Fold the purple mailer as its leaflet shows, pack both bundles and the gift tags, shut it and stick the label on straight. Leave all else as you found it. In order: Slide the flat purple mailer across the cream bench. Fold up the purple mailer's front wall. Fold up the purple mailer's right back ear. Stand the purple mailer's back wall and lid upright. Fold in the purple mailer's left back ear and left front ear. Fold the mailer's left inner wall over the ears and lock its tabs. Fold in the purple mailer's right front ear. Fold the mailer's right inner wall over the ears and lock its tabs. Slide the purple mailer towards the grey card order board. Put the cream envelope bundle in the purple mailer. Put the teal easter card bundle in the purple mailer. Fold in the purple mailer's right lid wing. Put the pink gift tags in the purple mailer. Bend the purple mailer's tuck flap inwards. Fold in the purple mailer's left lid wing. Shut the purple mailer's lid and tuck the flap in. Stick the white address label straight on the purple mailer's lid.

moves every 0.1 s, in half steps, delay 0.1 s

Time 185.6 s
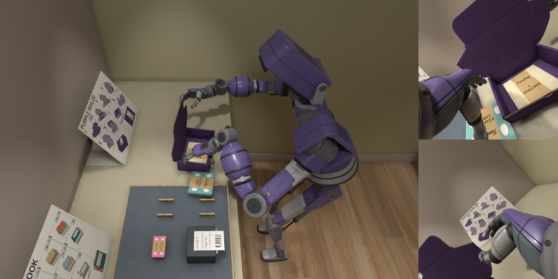C547 R478760550457514411410495543044t515517624i521576626m504577625r488577622e595755581 L498774463498600501599502486096t487506618i522386621m504380623r486382618e555756394

L501500468
hold
L500502502
L500502500498500500500t514506503i499504501m500510500r501507502
L502514502492500501500t524515500i499496497m500504497r501501498
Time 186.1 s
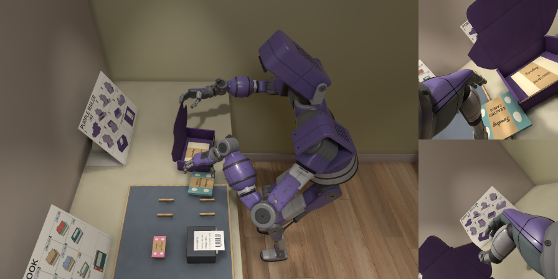C547 R478760550457514411410494543044t515517624i521576626m504577625r488577622e595755581 L498774456498600501599502485096t487506618i522386621m504380623r486383618e557755391

L501530506486498501500t523514499i499494496
L503542510482498502500t516510497i500492495
L503544510480498502500i500494496m500499499
L503542508482498502500
L503542506482498504500
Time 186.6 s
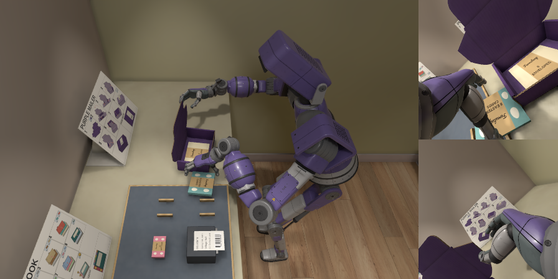C547 R478760550457514411410494543044t515517624i521576626m504577625r488577622e595755581 L499783457497599486599501486096t514522617i521386620m504384620r487384616e557757396

L503530506486500503500
hold
hold
hold
L500510498
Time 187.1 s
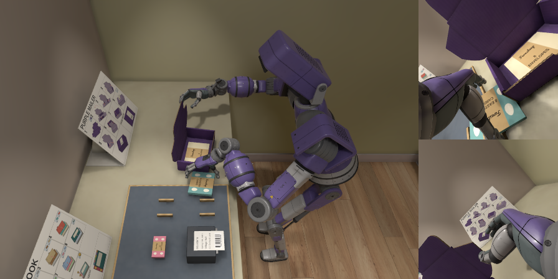C547 R478760550457514411410494543044t515517624i521576626m504577625r488577622e595755581 L499787458495598479599502487096t515522617i521385620m504384620r487384616e556758398

L498520496
L499524494
L499524494
L501524494
L501522494
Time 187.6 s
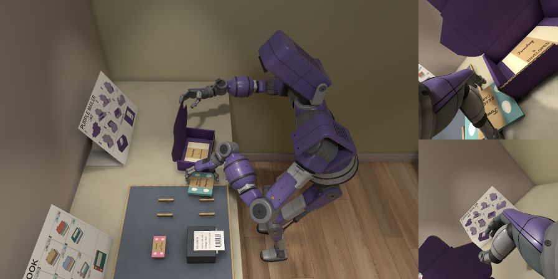C547 R478760550457514411410494543044t515517624i521576626m504577625r488577622e595755581 L499793457495598479599502487096t515522617i521385620m504384620r487384616e559760397

L500514496
hold
hold
hold
Lt500495503i500513505m500506503r500505503
Lt500490506m500512505r500511506
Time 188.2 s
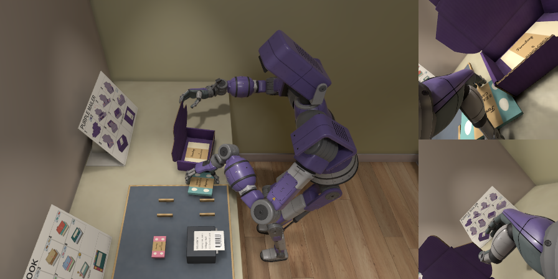C547 R478760550457514411410494543044t515517624i521576626m504577625r488577622e595755581 L499795456495598479599502487096t515520619i521393624m504387621r487386617e560760396

Lt500489506i500508503m500512505r500512505
Lt500495502i500502501m500502501r500511503
Lt501492502i500506502m500499500
Lt501483503i500512503m500500499
Lt501477504i500517503m500505500r500504501
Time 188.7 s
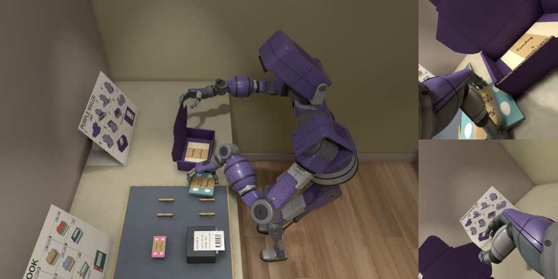C547 R478760550457514411410494543044t515517624i521576626m504577625r488577622e595755581 L499795456496598479599502487096t515516621i521396625m504393624r487397621e560760396

Lt500480503r500506501
Lt499483503i500520504m500503501
Lr501508502
Lt498483503
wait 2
L500492498t498482503r500506501
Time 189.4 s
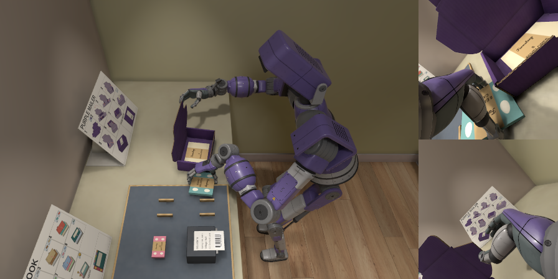C547 R478760550457514411410494543044t515517624i521576626m504577625r488577622e595755581 L499795456495598479599502487096t516514621i521397625m504396624r488397622e560760396

L499480494502500500500
L495456487510500499500e494480477
L495434484518502498500
L497412490526504496500
L498408504529504495500
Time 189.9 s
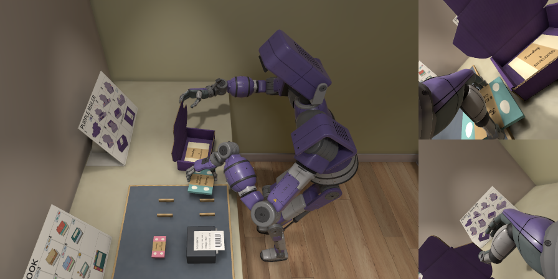C547 R478760550457514411410494543044t515517624i521576626m504577625r488577622e595755581 L498779454497600494599502485096t515514621i521397625m504396625r488397622e559756391

L492432543520502496500
L490474585
L490496610502500500500t497483503e454506590
L491500616e455502596
L490500606
